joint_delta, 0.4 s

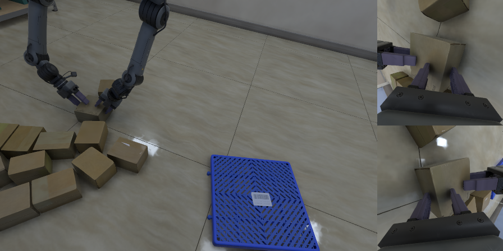R joints 6 11 -10 22 -55 -18 17, 185 -159 80, -14 62 -77, -18 75 63, 48. L joints -12 -11 -5 39 -27 -14 26, 158 -54 79, 15 -61 -78, -19 75 -63, 51. Torso joints 44. Base. Camera 728 643 835, -65 -23 -72, -43 90 9

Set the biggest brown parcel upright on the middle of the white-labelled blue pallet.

R506526353535497600615497 L492496498515496499501497 T499
